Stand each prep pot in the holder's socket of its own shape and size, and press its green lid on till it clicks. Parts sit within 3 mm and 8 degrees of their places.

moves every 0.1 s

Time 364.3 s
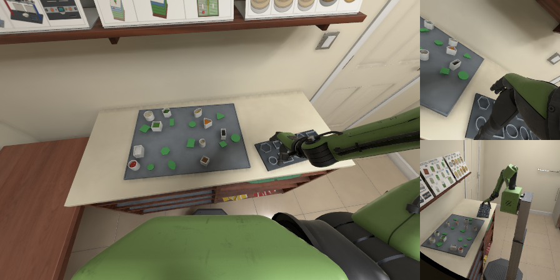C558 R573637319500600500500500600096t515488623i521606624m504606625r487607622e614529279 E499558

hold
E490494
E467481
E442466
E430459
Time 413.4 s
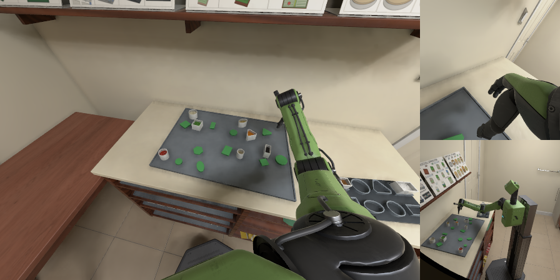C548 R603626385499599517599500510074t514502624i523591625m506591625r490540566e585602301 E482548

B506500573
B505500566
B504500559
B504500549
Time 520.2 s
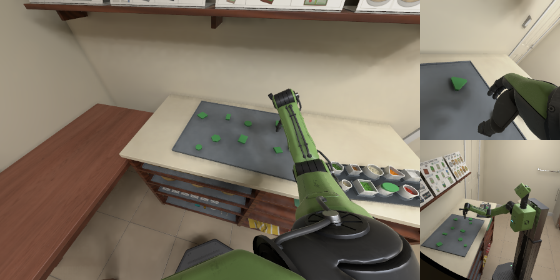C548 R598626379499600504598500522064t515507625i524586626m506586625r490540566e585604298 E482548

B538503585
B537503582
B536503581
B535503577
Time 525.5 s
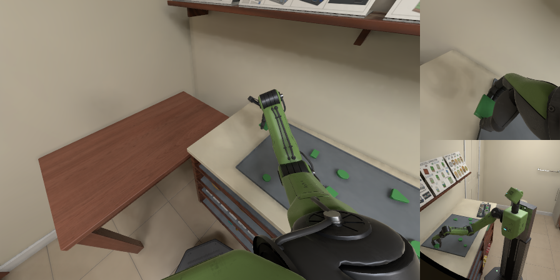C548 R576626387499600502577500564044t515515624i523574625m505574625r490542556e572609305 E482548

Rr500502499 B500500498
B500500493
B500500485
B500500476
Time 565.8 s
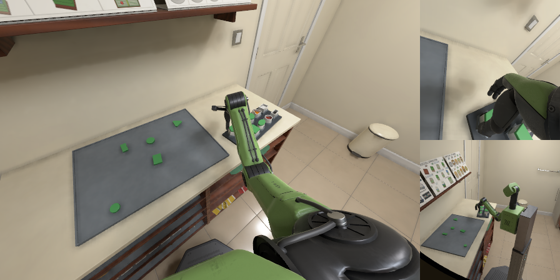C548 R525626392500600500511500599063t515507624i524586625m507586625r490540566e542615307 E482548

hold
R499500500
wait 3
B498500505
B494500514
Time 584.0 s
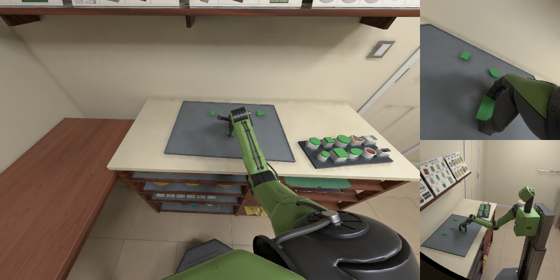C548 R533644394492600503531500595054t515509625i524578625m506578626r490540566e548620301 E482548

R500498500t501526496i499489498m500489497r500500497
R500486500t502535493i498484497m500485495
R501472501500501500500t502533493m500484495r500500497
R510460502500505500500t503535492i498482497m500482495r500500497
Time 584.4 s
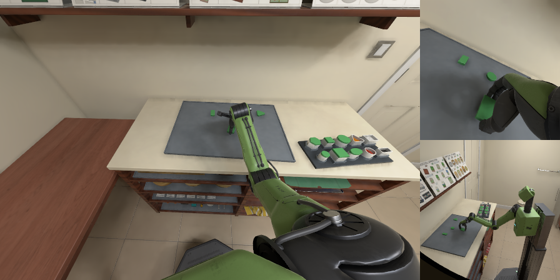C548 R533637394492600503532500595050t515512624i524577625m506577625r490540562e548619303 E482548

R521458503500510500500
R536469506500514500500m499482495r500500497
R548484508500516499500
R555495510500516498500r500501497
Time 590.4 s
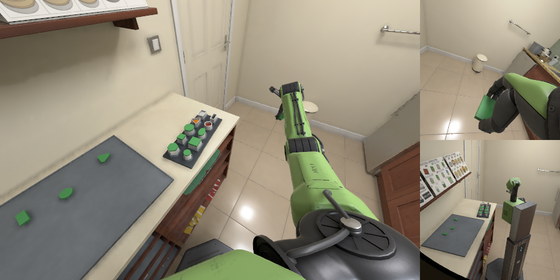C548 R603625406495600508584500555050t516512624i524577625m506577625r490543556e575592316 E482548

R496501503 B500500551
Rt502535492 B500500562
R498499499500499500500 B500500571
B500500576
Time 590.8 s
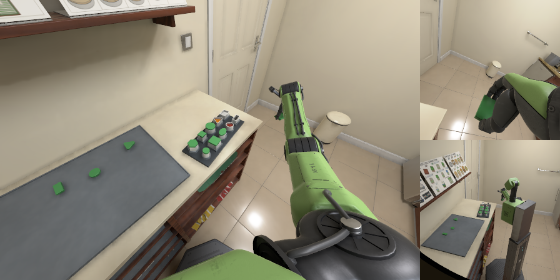C548 R603626406495600507583500555050t516512624i524577625m506577625r490543556e574592316 E482548

R499499500 B500500578
R499500501 B500500577
B500500574
B500500568
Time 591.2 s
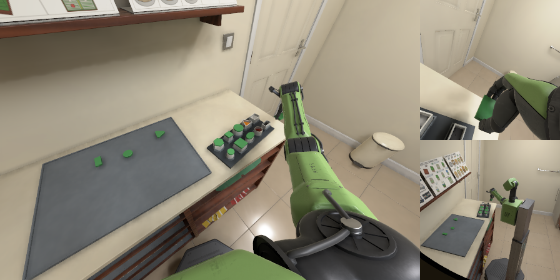C548 R602626406495600507583500555050t516512624i524577625m506577625r490543556e574592316 E482548

B500500558
R501500499 B500500545
B500500532
R502500499 B500500517
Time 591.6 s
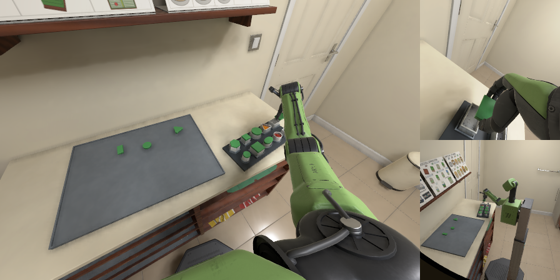C548 R603626406496600507583500555050t516512624i524577625m506577625r490543556e575592315 E482548

R502499500
R502499500
hold
R500500500500501500500
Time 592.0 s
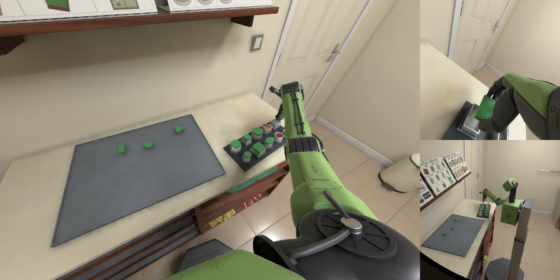C548 R603626406496600507583500555050t516512624i524577625m506577625r490543556e574591316 E482548

hold
R499500499500500500500
hold
hold
hold
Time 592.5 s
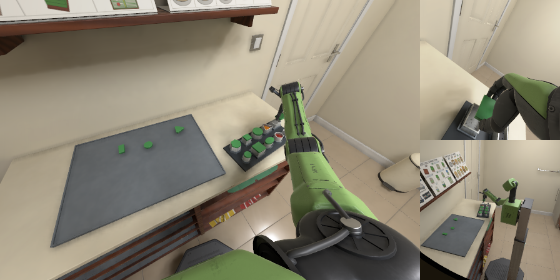C548 R603626406496600507584500555050t516512624i524577625m506577625r490543556e574592316 E482548

R495504502500499500500
R491509503500497500500
R490512503500497500500
R493511503500498500500
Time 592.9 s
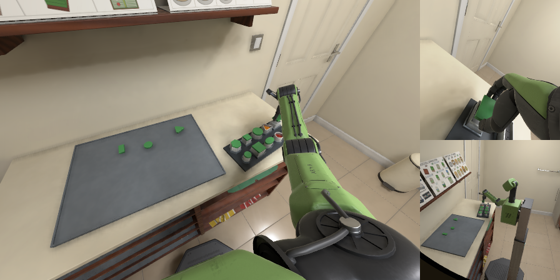C548 R600629407495600507582500558050t516512624i524577625m506577625r490543556e573593316 E482548

R497511502
R499511501
R500511500500500500500
R499511500
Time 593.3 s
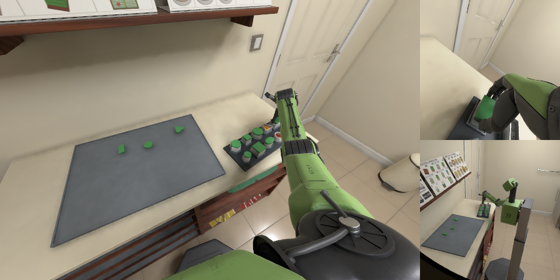C548 R600634407495600507581500558050t516512624i524577625m506577625r490543556e572594316 E482548

R499512500501500500500
R500514500
R500514500
R500512500
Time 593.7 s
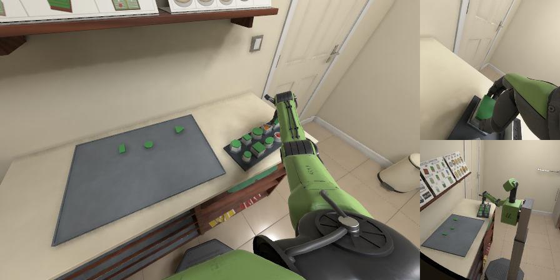C548 R600635408495599509581499558050t515512624i524576625m506576625r490543556e572595317 E482548

R500502500498500500500
R500494500m499484496
R500493500
R499493500
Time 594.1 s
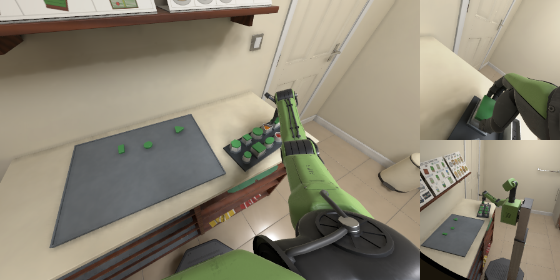C548 R600634407495600507581500558050t515512624i524577625m506577625r490543556e572594315 E482548

R499495499
hold
R500501500t502527495i498487497m500488497
R500504500t500509499i499495499m500496499
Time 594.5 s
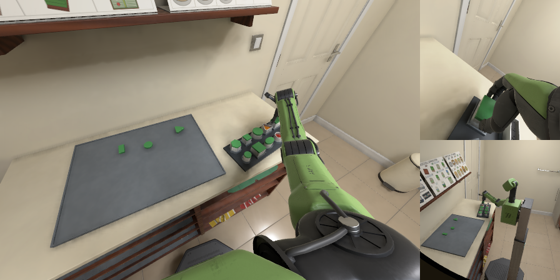C548 R600634407495600507581500558050t515512624i524577625m506577625r490543556e572594315 E482548

R500506500t500499500i500501500m500501500
Rt500498500i501502500m500502500
R500498500t500497500i501503500m500503500
R499488500t500497500i500504500m500504500
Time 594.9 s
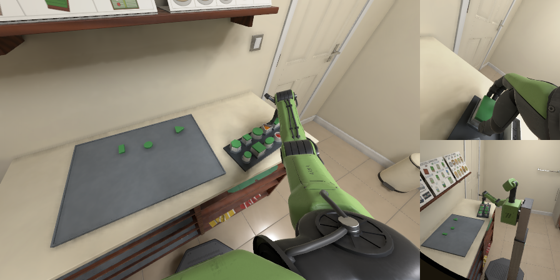C548 R600634407495600507581500558057t515508624i524580625m506580625r490543556e572594315 E482548

R498478498499500499500t500493500i500509500m500509500r500498504
R489477487497500498500t500496500r500497506
R479483474495499496500t500499500i500505500r500498508
R472492465494497495500
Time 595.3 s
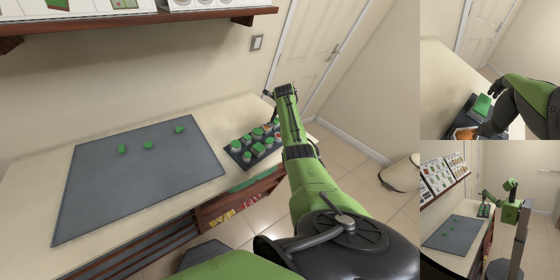C548 R594626400499600503581499559069t515504624i524588625m506588625r490540563e573597313 E482548

R470497463494496495500r500500504
R472500466495495496500t500501500
R477501472495496497500
R486501483
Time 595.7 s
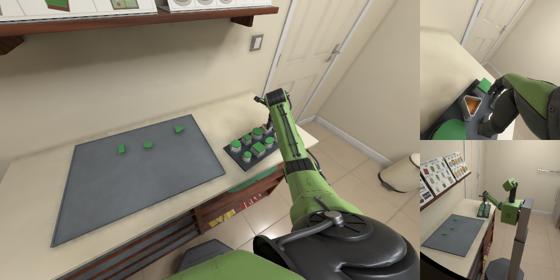C548 R584626387504600497577499564068t515505624i524588625m506588625r490540565e575606305 E482548

R494501494498499500500
hold
hold
R499500500
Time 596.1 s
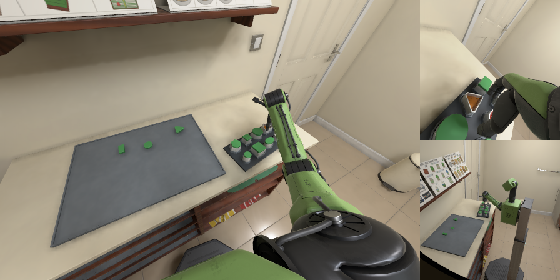C548 R584626387504600496577499564068t515505624i524588625m506588625r490540565e575607305 E482548

hold
B500500503
B500500511
B500500524
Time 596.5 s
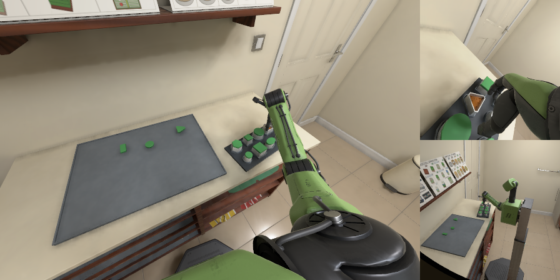C548 R583626387504600496577499564068t515505624i524588625m506588625r490540565e575607305 E482548

B500500538
R498500500 B500500550
B500500560
R499499500 B500500568
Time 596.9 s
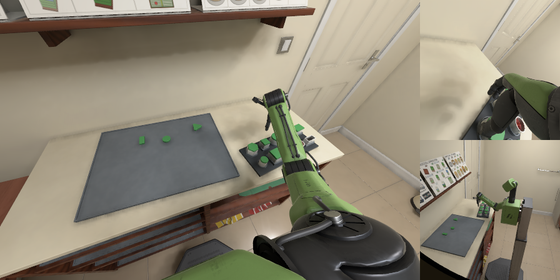C548 R583626387504600496577500564068t515505624i524588625m506588625r490540565e577607303 E482548

R499499500 B500500575
B500500579
B500500581
B500500581
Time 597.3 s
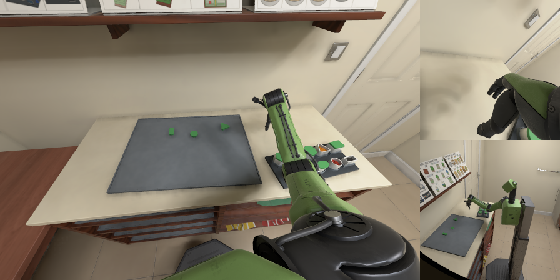C548 R583626387504600496577500564068t515505624i524588625m506588625r490540565e577607303 E482548

B500500579
B500500575
B500500569
B500500560
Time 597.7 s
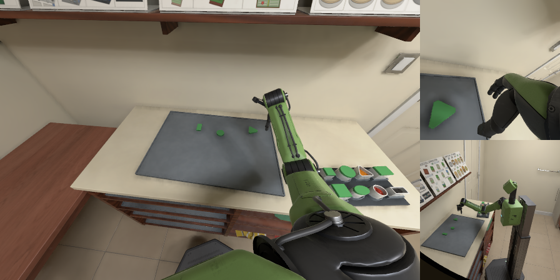C548 R583626386504600496577500564068t515505624i524588625m506588625r490540565e575607305 E482548

R500500500 B500500550
B500500538
R501500500 B500500526
B500500514
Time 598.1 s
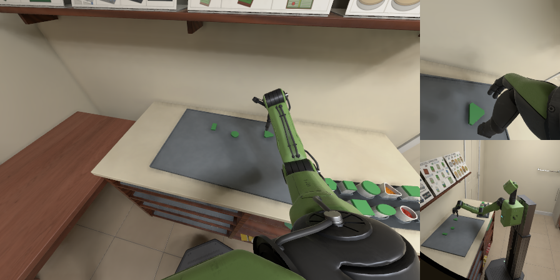C548 R583626386504600496577499564068t515505624i524588625m506588625r490540565e575607304 E482548

R502500500
hold
hold
hold
hold
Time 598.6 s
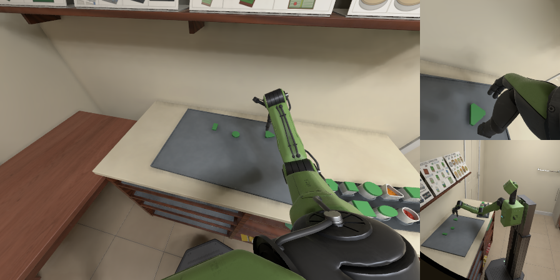C548 R584626387504600496577499564068t515505624i524588625m506588625r490540565e575607305 E482548

R501514500
R502529500
R502536499
R502530500
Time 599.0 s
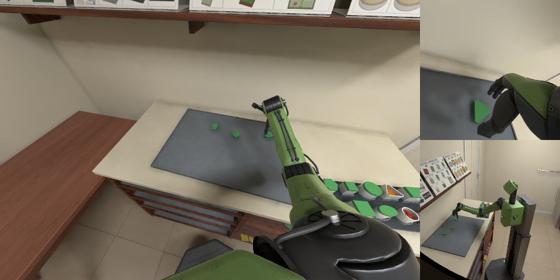C548 R584635386504600496577500564068t515505624i524588625m506588625r490540565e575610302 E482548

R500518500
R499507500500500500500
hold
hold
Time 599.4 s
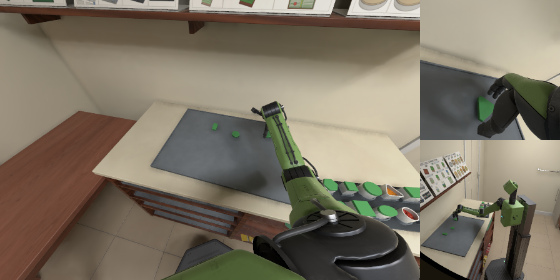C548 R584640387503600496577500564068t515505624i524588625m506588625r490540565e575611301 E482548

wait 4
R499499501500500500500
hold
hold
hold
R500508499500499500500t500505500i500495500m500495500
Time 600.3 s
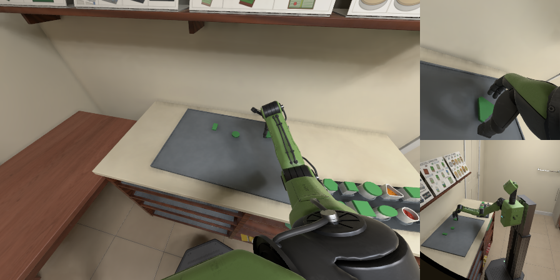C548 R584640387503600496576500565068t515505624i524588625m506588625r490540565e574611301 E482548

R501514499
R501513499t500505500i500495500m500495500
R500506500t500505500i500495500m500495500
Rt500505500i500495500m500495500
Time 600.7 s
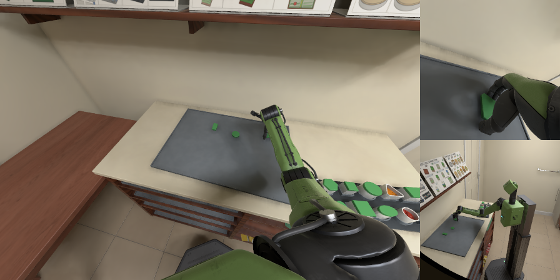C548 R584644387503600496576500565054t515512624i524581625m506581626r490540565e574612300 E482548

Rt500504500i500495500m500495500
R500500499t500504500i500495500m500495500
Rt500504500i500495500m500495500
Rt500501500i499500500m500499500
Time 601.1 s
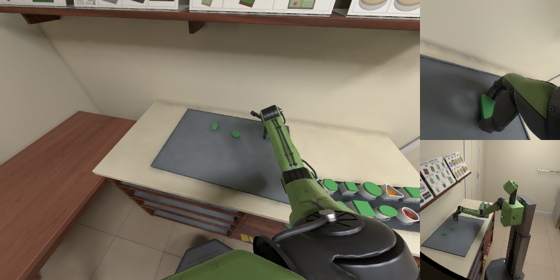C548 R584644386503600496576500565048t515514624i524576625m506576626r490540565e574612300 E482548

Rt501513498i499495499m500495498r500500499
Rt502526495i499489498m500489496r500500497
R500498500t502533492i499484497m500484495
R500488500t502532492r500500497
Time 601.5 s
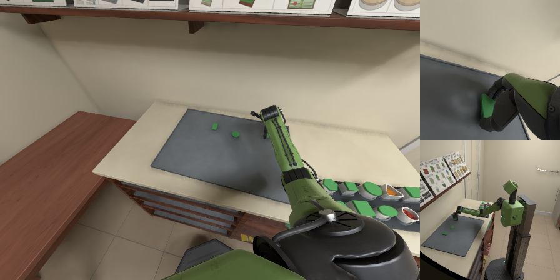C548 R584644386503600496576500565044t515516624i524576625m506576625r490540563e574612300 E482548

R499476501500500499500t502533491i498482496m499483495r500500497
R495464504500497498500
R489460508500492498500r500500497
R480467515500488499500
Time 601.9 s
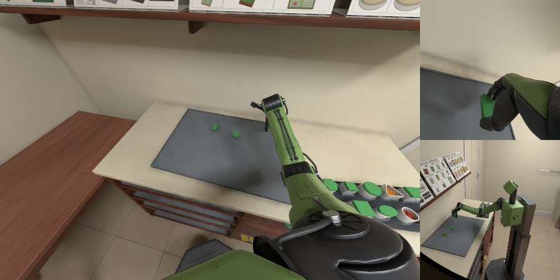C548 R582629389505600497571498570044t515516624i524575625m505576625r490540559e574609303 E482548

R473480521499485500500r500501497
R468491525499483501500
R467497527500483501500
R466500527501484501500r500501499
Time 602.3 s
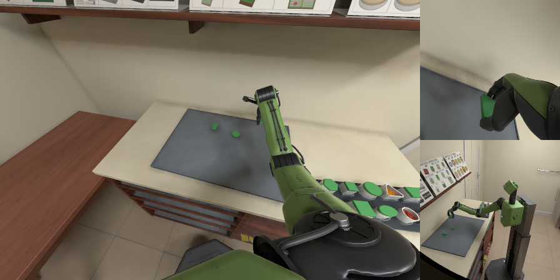C548 R569626399505600497553500585044t515516624i524576625m505576625r490541557e565606310 E482548

R466499527501484501500
R467499525501485501500
R471499522500487500500r500502499
R482500514500492500500
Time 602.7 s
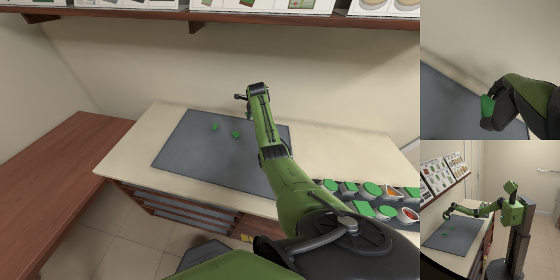C548 R558626408505600498537500593044t515516624i524575625m505576625r490542556e556602316 E482548

hold
hold
hold
B500500498
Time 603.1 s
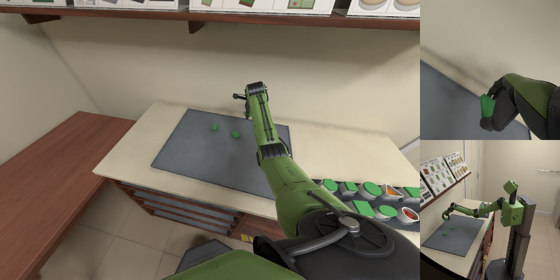C548 R556626409504600498534500594044t515516624i524575625m505576625r490544555e554601317 E482548

B499500490
B498500478
R502500499 B497500466
B496500455
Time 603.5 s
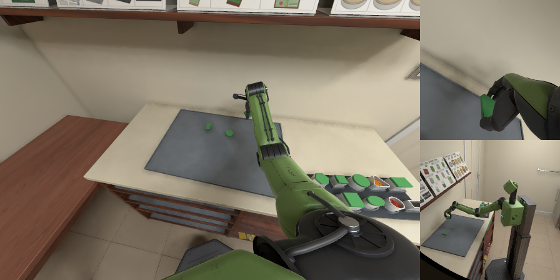C548 R557626409505600498534500594044t515516624i524575625m505576625r490544555e553601318 E482548

B495500445
R500499500 B495500436
R501499499 B494500428
B493501422
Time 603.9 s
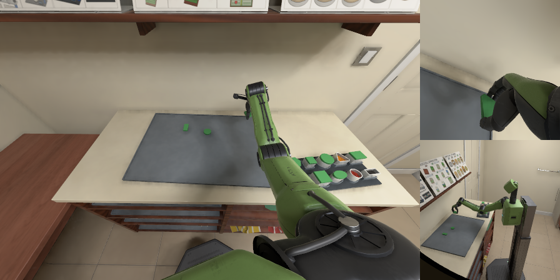C548 R557626409505600498534500594044t515516624i524575625m505576625r490544555e555601317 E482548

B493501419
B493501418
B493501417
B493501418
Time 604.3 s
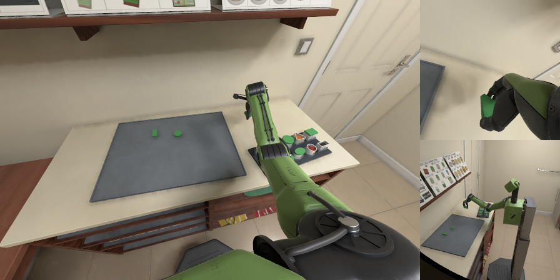C548 R557626409505600498534500594044t515516624i524575625m505576625r490544555e551601319 E482548

B493501421
B494501427
B494501433
B495500441
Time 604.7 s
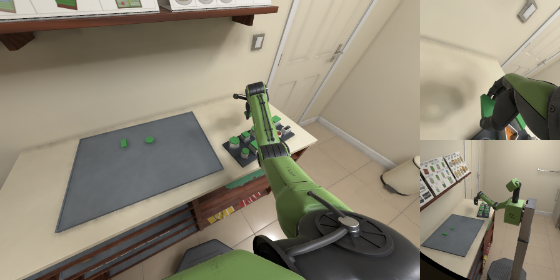C548 R557626409505600498534500594044t515516624i524575625m505576625r490544555e552601319 E482548

R499500500 B496500450
B497500460
R499500500 B498500471
R499500500t501533491m500484496 B499500483
